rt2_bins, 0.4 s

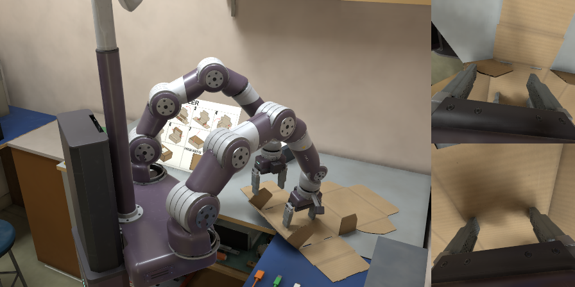R 498 -52 17, 1 22 -98, -100 1 0, 93. L 447 66 90, -2 1 -100, 100 -2 -2, 93. Camera -271 -989 874, 40 81 -44, 90 -44 -1

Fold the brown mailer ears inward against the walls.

0 128 128 128 128 128 128 1 153 127 126 128 128 128 5
